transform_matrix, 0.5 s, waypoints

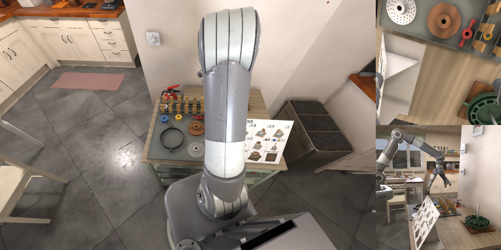R 541 -218 340, -6 1 -100, 98 -17 -6, 152, tips 0 -91 176, 30 123 158, 0 90 178, -30 124 158. Base. Camera 8 132 907, 55 -20 -81, -34 -94 0
matrix: 0.166 0.985 -0.056 0.541 0.986 -0.166 0.008 -0.218 -0.001 -0.057 -0.998 0.340; gripper: 0.152; thumb: 0.000 -0.091 0.176; index: 0.030 0.123 0.158; middle: 0.000 0.090 0.178; ring: -0.030 0.124 0.158
base: 0.000 0.000 0.000

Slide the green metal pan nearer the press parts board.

matrix: 0.249 0.968 -0.013 0.559 0.968 -0.249 0.004 -0.256 0.001 -0.014 -1.000 0.330; thumb: 0.000 -0.088 0.176; index: 0.030 0.124 0.157; middle: 0.000 0.085 0.178; ring: -0.030 0.125 0.156
